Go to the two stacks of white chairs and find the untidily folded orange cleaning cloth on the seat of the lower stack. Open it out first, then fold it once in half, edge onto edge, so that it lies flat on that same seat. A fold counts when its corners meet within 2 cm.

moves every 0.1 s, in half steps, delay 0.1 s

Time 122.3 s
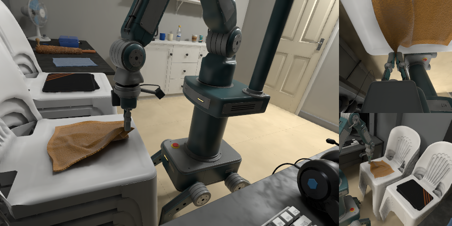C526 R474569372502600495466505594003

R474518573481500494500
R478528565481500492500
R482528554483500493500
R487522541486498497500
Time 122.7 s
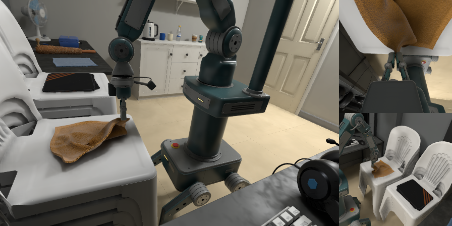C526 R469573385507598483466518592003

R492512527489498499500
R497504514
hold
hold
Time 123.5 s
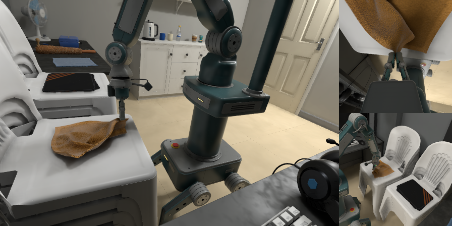C526 R468574389508597479465523591003

R525464450517498507500
R527472437519498508500
R527488433519498508500
R525506436515500506500
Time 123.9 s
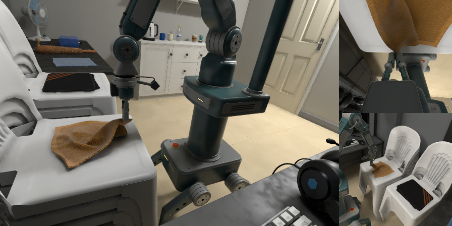C526 R473570378503600491463510593003

R524518447512500504500
R517520464508500502500
R511514476505500503500
R506506489
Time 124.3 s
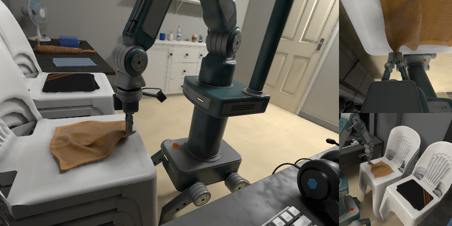C526 R477574367500600499463501593002

hold
hold
hold
R493496501496496498500
R486496501495490497500
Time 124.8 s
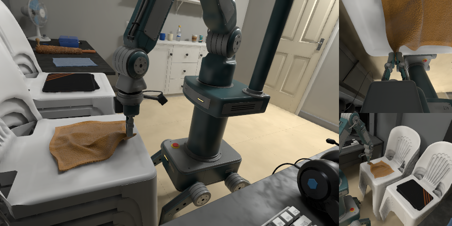C526 R478574366500600500463500593002

R476494503491482495500
R468494505488478493500
R461496513484476491500
R457498520482476490500
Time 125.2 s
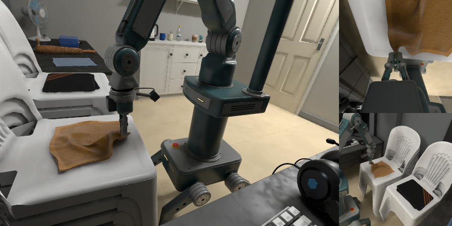C526 R473574366504600494452508588002

R456500526482476488500
R454502534480478487500
R457504545480486487500
R463504555482492488500
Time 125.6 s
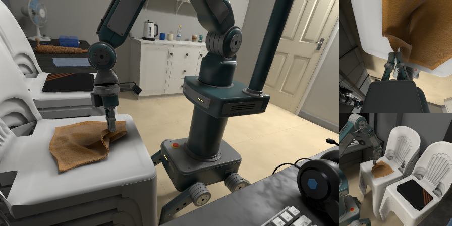C526 R462574371515597482439524576002

R470502563485498490500
R479504568489506492500
R497504564492514493500
R512502557496518495500
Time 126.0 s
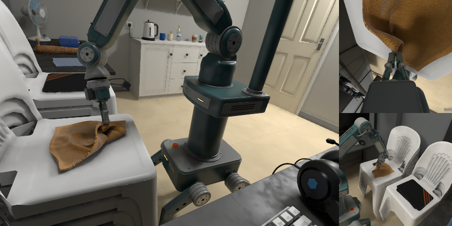C526 R455576384524593471441538572002

R516500543498518499500
R513500530498512499500
R508500515500506500500
R504498505500502500500
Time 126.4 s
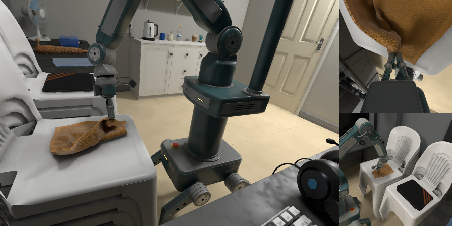C526 R458577394522591465451541577002

hold
hold
hold
R506506501504504502500
